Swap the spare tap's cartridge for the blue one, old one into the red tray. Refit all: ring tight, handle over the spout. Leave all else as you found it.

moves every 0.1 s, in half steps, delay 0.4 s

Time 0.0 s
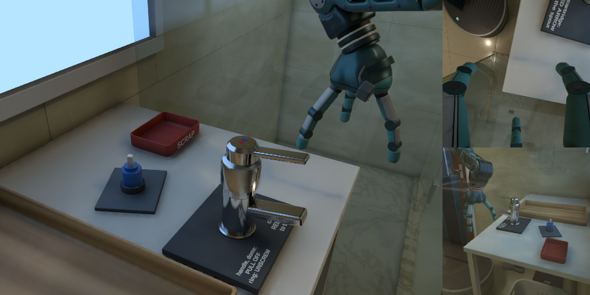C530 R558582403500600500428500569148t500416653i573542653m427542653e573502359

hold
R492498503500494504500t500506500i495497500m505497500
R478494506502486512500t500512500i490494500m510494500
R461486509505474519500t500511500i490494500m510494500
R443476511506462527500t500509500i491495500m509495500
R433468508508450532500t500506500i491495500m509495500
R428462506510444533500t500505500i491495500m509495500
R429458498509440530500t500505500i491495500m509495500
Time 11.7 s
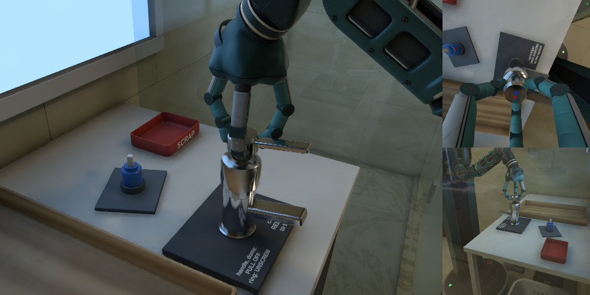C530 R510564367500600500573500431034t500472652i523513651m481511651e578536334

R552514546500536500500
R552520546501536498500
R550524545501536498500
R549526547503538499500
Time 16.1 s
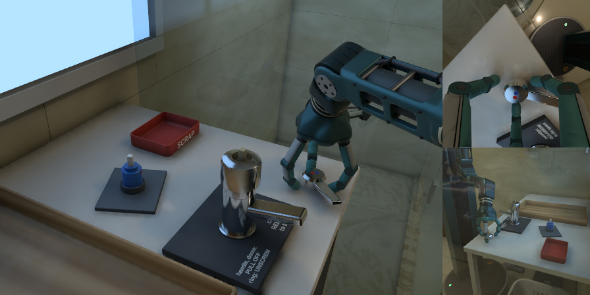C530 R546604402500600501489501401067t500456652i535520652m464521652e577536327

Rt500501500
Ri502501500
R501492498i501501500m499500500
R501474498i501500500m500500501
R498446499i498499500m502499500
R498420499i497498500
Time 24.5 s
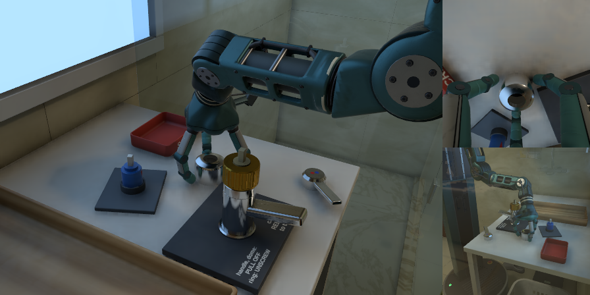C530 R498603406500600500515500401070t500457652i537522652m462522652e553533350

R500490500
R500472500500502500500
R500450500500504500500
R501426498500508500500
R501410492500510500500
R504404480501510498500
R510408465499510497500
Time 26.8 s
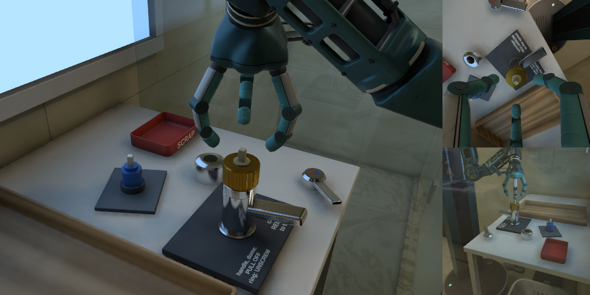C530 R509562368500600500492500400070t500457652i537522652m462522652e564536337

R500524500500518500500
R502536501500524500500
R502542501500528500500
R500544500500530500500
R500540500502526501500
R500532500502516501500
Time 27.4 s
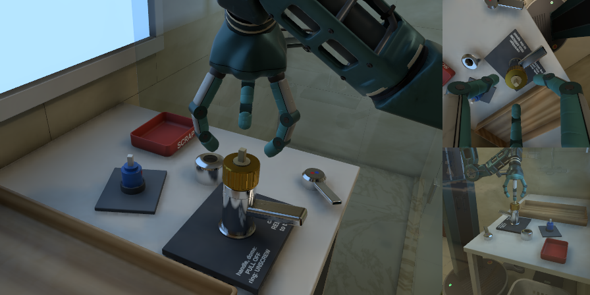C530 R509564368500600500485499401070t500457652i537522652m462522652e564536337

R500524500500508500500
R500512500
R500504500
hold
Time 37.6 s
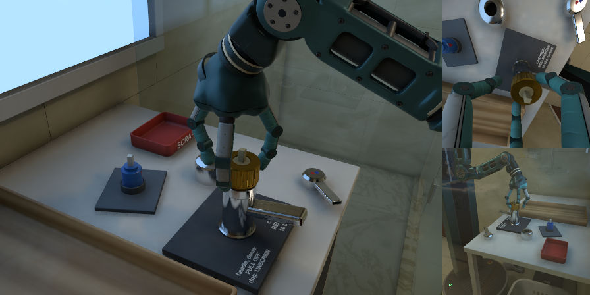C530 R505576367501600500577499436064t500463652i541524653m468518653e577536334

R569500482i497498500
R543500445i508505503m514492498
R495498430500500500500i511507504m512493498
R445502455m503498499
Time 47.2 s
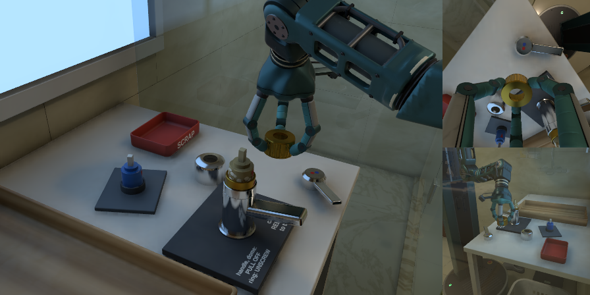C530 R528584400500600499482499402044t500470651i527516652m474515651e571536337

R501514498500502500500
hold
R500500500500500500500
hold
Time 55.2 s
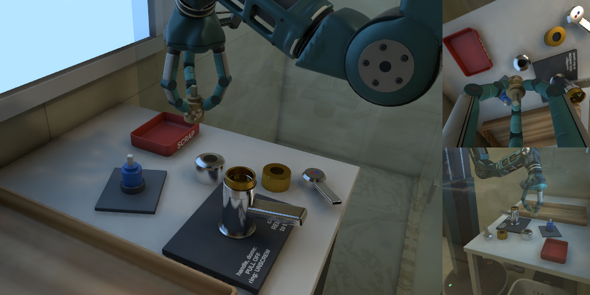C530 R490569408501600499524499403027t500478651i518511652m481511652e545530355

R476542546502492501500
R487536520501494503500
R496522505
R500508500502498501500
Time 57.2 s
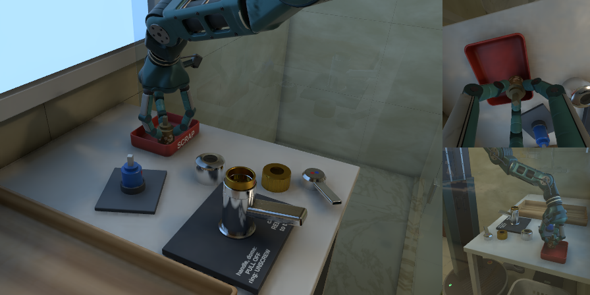C530 R475596432500600500535500406027t500478651i518511652m481511652e527511376

Rt500499500
Rt500499499i501500499m499500499
Rt500498499i501501499m499501499
Rt500492500i508505500m493504500
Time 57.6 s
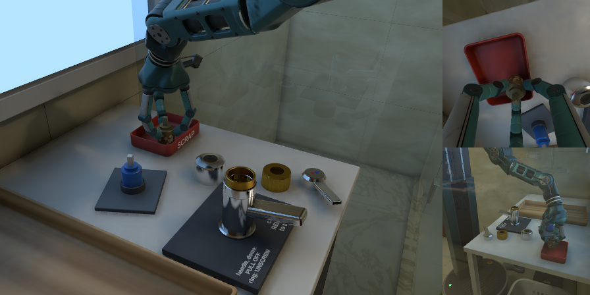C530 R475596432500600500535500406030t500476652i519511652m479512652e527511376

Rt500492500i509505500m493504500
Rt500495501i506504501
Rm498501500
hold
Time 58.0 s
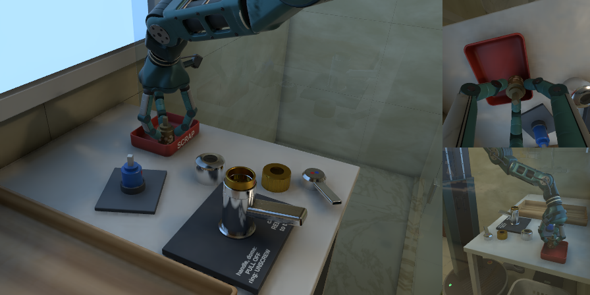C530 R476596432500600500535500406035t500474651i521512652m478513652e527511376

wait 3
R500490500
R500474500
R500454496
R497432488
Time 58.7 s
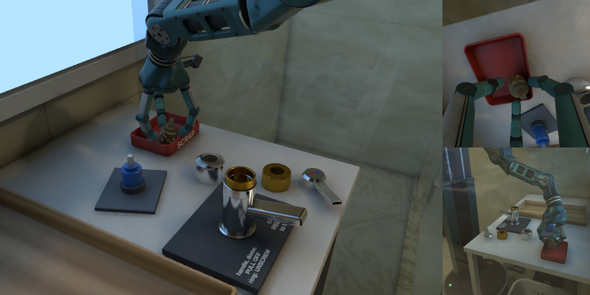C530 R476596432500600500535500406049t500467652i529517653m472516652e527511376

R493426471
R486432451500498500500
R482452431
R475472415
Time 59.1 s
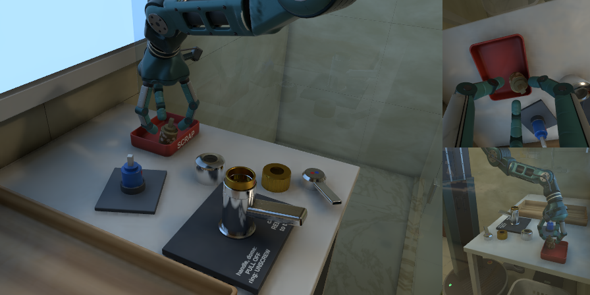C530 R475591432500600500535500406049t500467652i529517653m472516652e529514373

R475490407
R474498404
R476506409
R478516419
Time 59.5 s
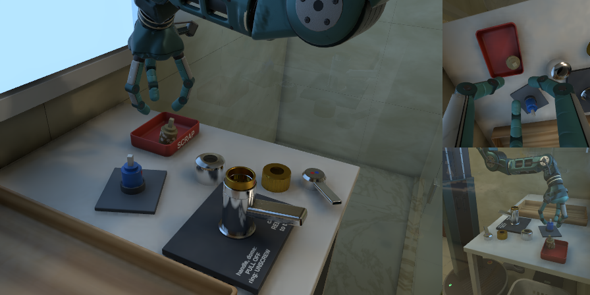C530 R473577422500600501535501406049t500467652i529517653m472516652e532520366

R483524438498498499500
R489530465
R495524487
hold
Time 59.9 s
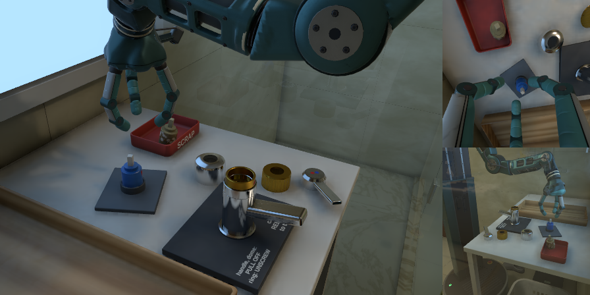C530 R468576402500600501535501406049t500467652i529517653m472516652e533524355

R500502500
hold
hold
hold
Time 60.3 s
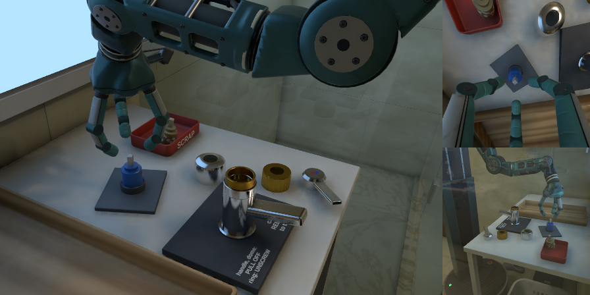C530 R465581393501600500536500407049t500467652i529517653m472516652e532525352

R499516502
R501534503
R500548504
R500552504
R499544502
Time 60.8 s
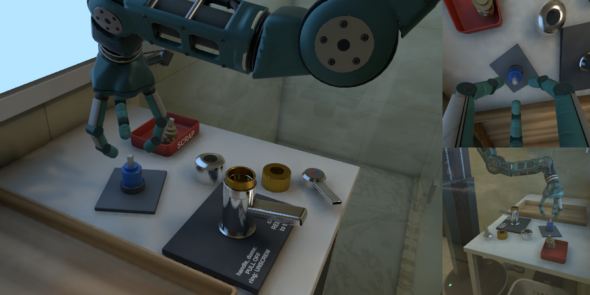C530 R465582393500600500536500407049t500467652i529517653m472516652e533525352

R500530500
R500514500
R500504500
hold
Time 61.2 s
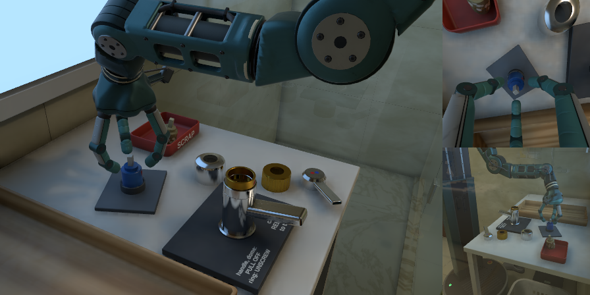C530 R465591393501600500536500407049t500467652i529517653m472516652e532524352

hold
Rt500505500i495497499m503498500
hold
Ri495497500m504498500
Rt500505500i496498500m504498500
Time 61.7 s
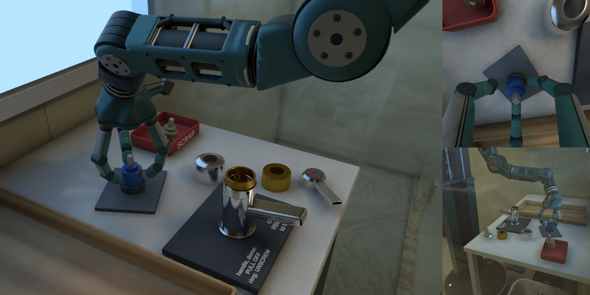C530 R465595393500600500536500407049t500467652i529517653m472516652e531524353

Ri496498500
Rt500504500i496498500m503498500
Rt500505500i496498500m503498500
Ri499499500m503498500
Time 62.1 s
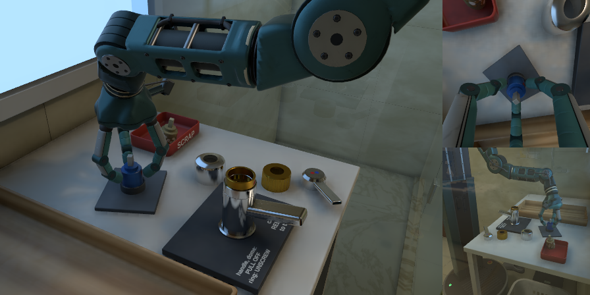C530 R465595393500600500536500407040t500472652i524514652m475515652e531524352

Rt500507497i490494495m509495496
Rt500524487i469482480m530483481
Rt500537474i455474459m544475461
Rt500534477i459476464m540477466
R500488500500502500500t500530482i463479471m536479473
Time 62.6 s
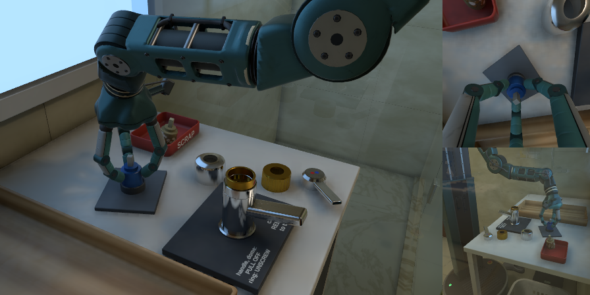C530 R465595393500600500536500407032t500477653i521512653m478513652e531524352

R500470500500506500500
R506446496500512500500
R518422488500516500500
R537414479500520500500t500531480i461478467m538478470
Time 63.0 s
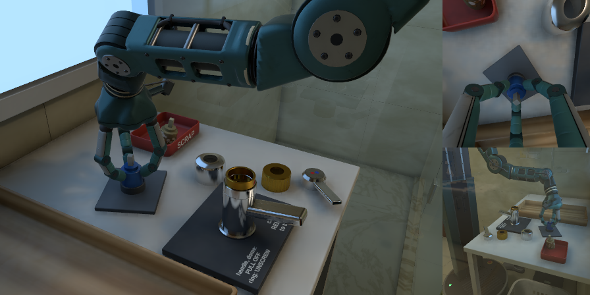C530 R465595393500600500536500407027t500479651i519511651m480512651e531524352

R558420466500522500500t500534477i457476461m542476464
R576438454500522500500t500538473i454474455m545475458
R587456448499520497500t500539471i453473452m546474455
R595468447499520497500
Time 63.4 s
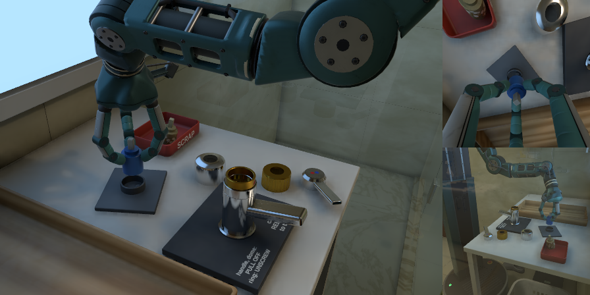C530 R467584392500600500529500404028t500479651i519511652m480512651e533525351

R595476447499520497500
R593482446499518497500
R590488447499516497500
R577494457500516500500
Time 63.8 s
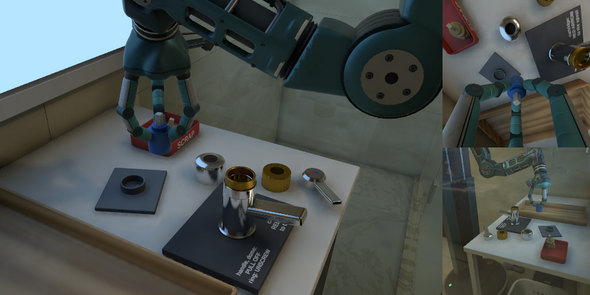C530 R482570384499600500513500401027t500479651i519511651m480512651e544531345

R555498469500512500500
R532500481499506497500
R514500493
hold
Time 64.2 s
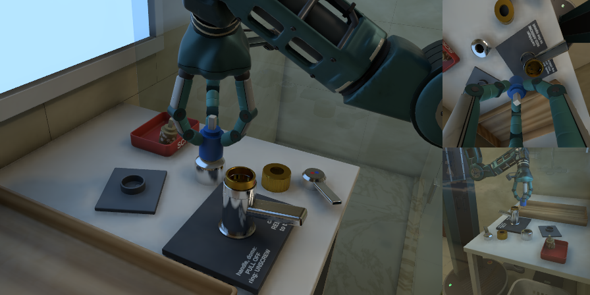C530 R501566372500600500500500400027t500479651i519511651m480512651e560535339

Rt500535477i456475460m543477463
Rt500530482i461478468m538479471
Rt500528483i462479470m536481473
Ri462479470m536481473
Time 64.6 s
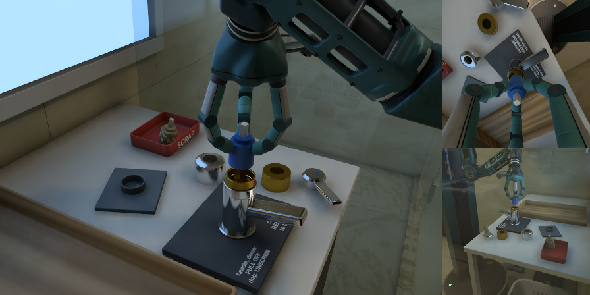C530 R510565368500600500494500400027t500479651i519511651m480512651e567536337

Rt500529483i462479470m536481473
Ri462479470m536481473
R500506500i462479470m536481473
R502514501i462479470m537481473
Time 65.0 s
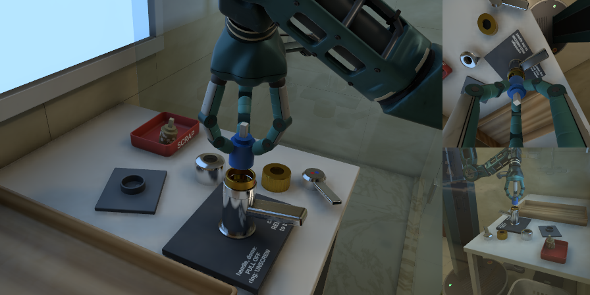C530 R510565368500600500494500400028t500479651i519511652m480512651e566536337

R502520501i462479470m537481473
R501522503i462479470m537481473
R500522500i462479470m537481473
R500520500i462479470m537481473
R500514500i462479470m537481473
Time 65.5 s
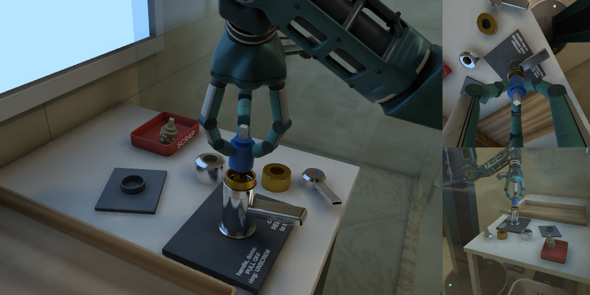C530 R510567368500600500494500400028t500479651i519511652m480512651e567536337

Rt500531481i460478467m539480470
Rt500534477i457476461m542478464
R500504500t500538473i454474454m545476458
Rt500539471i453474451m546475455
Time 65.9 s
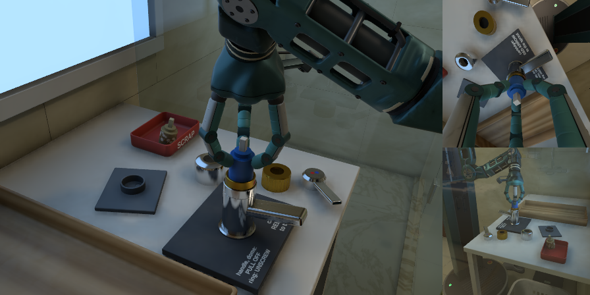C530 R510571368500600500494500400028t500479651i519511652m480512651e569536336

R500510500m546475456
R500520500t500539472m546475456
R500528500i453474452m546475456
R503532499i453474452m546475456
R502530501i453474452m546475456
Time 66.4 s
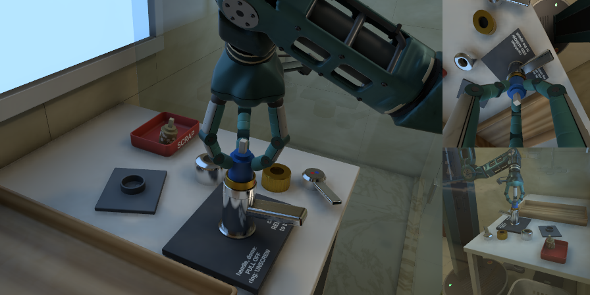C530 R510572368500600500494500400027t500479651i519511651m480511651e569536336

R502530501
R502534501t500539471i454473454
R502534501
hold
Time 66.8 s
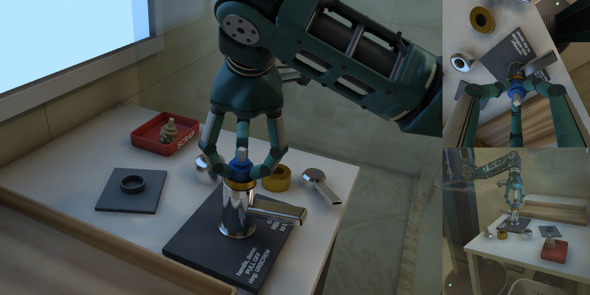C530 R509576368500600500494500400027t500480651i519511651m480512650e570536336

hold
R494502504500500500500
hold
hold
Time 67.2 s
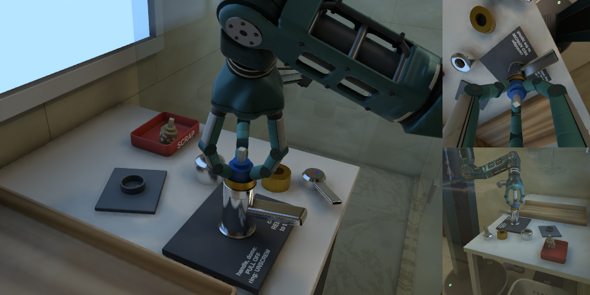C530 R509576368499600501494501400027t500480650i519511650m480511650e570536336

hold
hold
Rt500536476i456475460m543475462
Rt500518491i476486486m523487487
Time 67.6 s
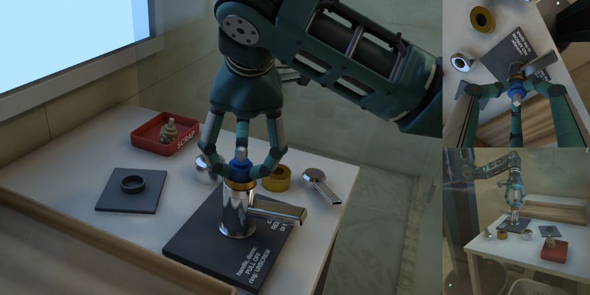C530 R509576368500600500494500400027t500480650i519511651m480511650e570537336

R497504503t500499500i499500500m501500500
Rt500499500i500500501m499500500
Rt500499500i501500500m499500500
Rt500499500m499501500
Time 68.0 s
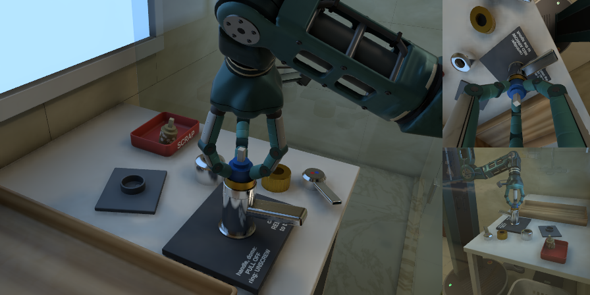C530 R509576368499600500494500400027t500479650i519511651m480511650e570536336

Rt500497500i501501499m498501500
Rt500488501i509505500m490506501
Rt500484501i515509500m487507501
Rt500486501
Ri507504501
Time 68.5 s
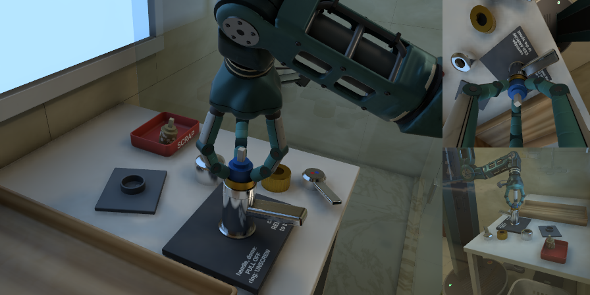C530 R509576368499600501494500400033t500477651i523513652m478513651e570536336

Ri501501500
Rm498501500
hold
hold
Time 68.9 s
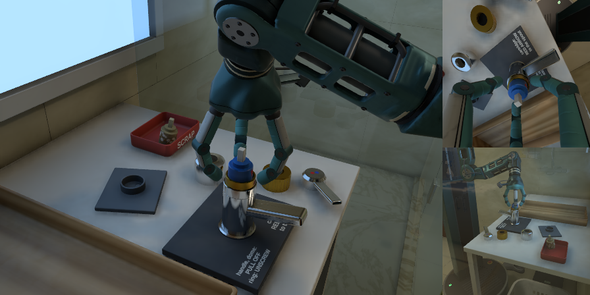C530 R509576369499600501494501400060t500462652i535520652m467519652e570536336

hold
R500498500t500499500
R500486500
R500468500500498500500
R501448503499496497500
R502432505
R511442520498502499500
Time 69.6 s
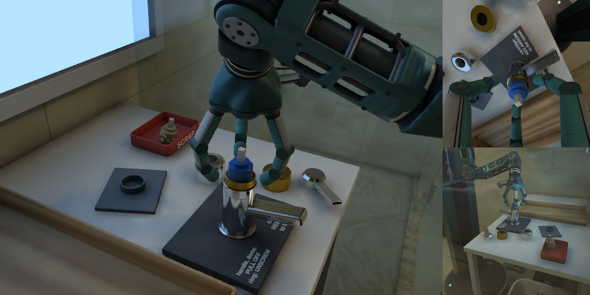C530 R509576369499600501494501400066t500460652i536521652m464521652e570536336

R523464538500508500500
R536492559500514500500
R545514578500516500500
R551534585500516500500
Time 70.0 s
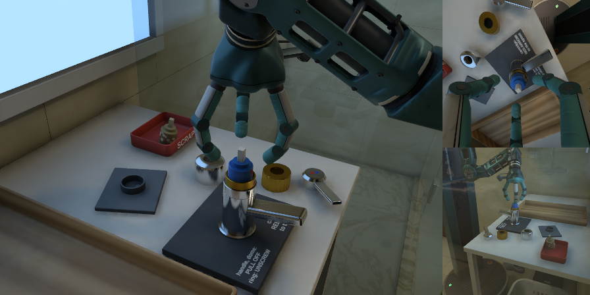C530 R509568369500600501496501400066t500459652i536521652m464521652e567536337

R550548582501514498500
R545564574501512498500
R538578564503510499500
R528588547502508501500
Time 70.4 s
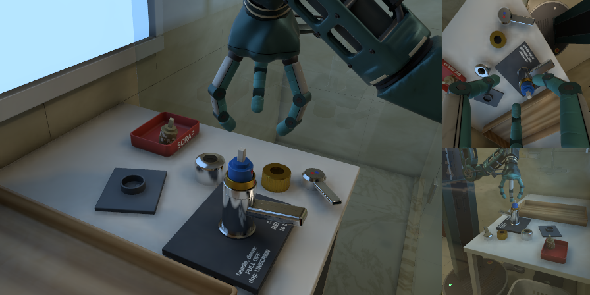C530 R516562381499600500487500401066t500459652i536521652m464521652e567536338

R516594529502508501500
R509580515502508501500
R504558506503506499500
R500532500
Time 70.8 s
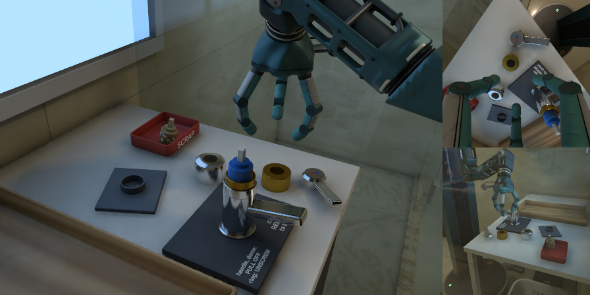C530 R526575397500600499478499402066t500459652i536521652m464521652e569536338

R498512499
hold
hold
hold
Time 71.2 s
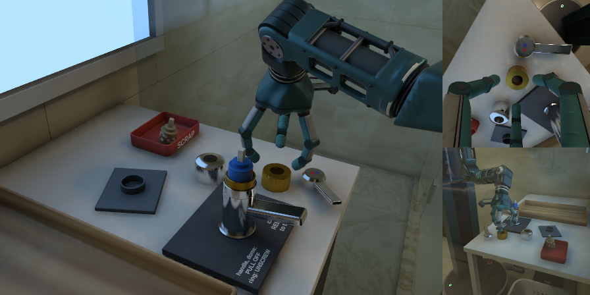C530 R528592402500600500473500404066t500459652i536521652m464521652e570536338

R501512498500502500500
R503524497499504502500
R505532498499506502500
R505534498500506500500
R503528499
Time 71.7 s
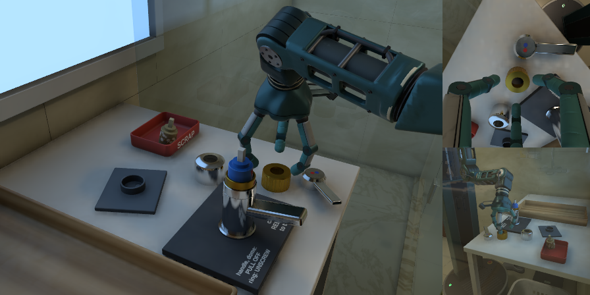C530 R528593401500600500473500404066t500459652i536521652m464521652e570536338

R500520500
R500512500
hold
hold
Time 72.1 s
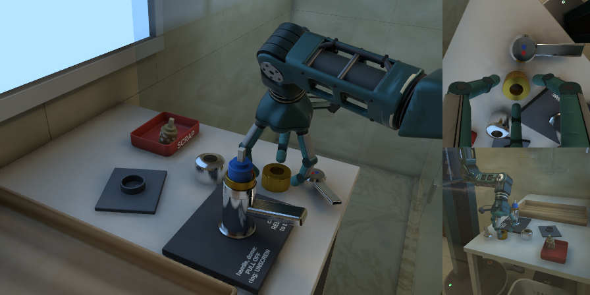C530 R529599401500600500469500405066t500459652i536521652m464521652e570536338

hold
Rt500504500i496498500m504498500
hold
hold
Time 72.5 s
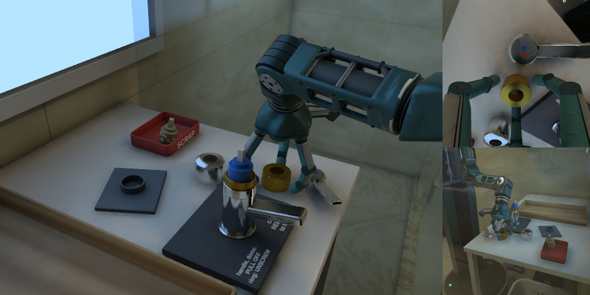C530 R529602401500600500469500405066t500459652i536521652m464521652e570536338

Rt500504500i496498500m504498500
Rt500504500i496498500m504498500
hold
Rt500504500i496498500m503498500
Ri496498500m503498500
